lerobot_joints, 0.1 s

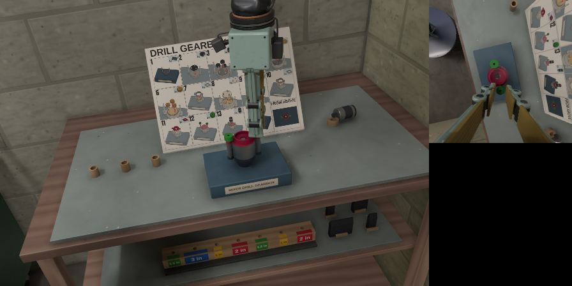R joints 44 43 105 1 32 -113, 584 -525 160, 0 0 -100, 93 -36 0, 27. Torso joints 164. Camera -162 -364 637, 82 -6 -56, -15 -98 -11
{"j1.pos": 43.6, "j2.pos": 43.3, "j3.pos": 105.0, "j4.pos": 0.6, "j5.pos": 31.7, "j6.pos": -113.3, "grip.pos": 15, "t1.pos": 164.3}

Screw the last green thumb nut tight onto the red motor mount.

{"j1.pos": 43.5, "j2.pos": 43.3, "j3.pos": 105.1, "j4.pos": 0.2, "j5.pos": 31.6, "j6.pos": -133.1, "grip.pos": 15, "t1.pos": 164.3}
